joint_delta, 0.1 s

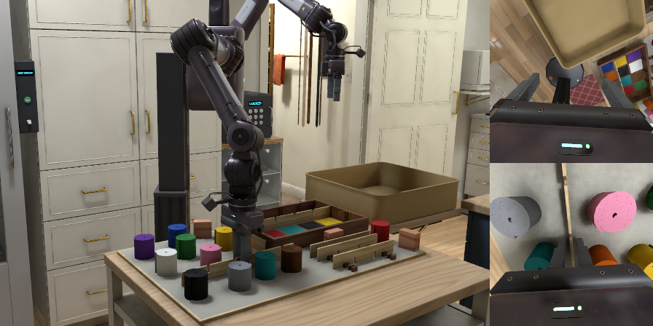R joints 57 108 -113 82 -36 16 35, 126 -676 43, 0 0 -100, -57 82 0, 18. L joints 151 -8 -134 96 -27 55 -159, 441 -55 373, 0 0 -100, 0 -100 0, 110. Torso joints 885. Base. Camera 108 -1868 523, 2 98 -21, 100 -2 1

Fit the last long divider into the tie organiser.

R500498500499500500500482 B500500500
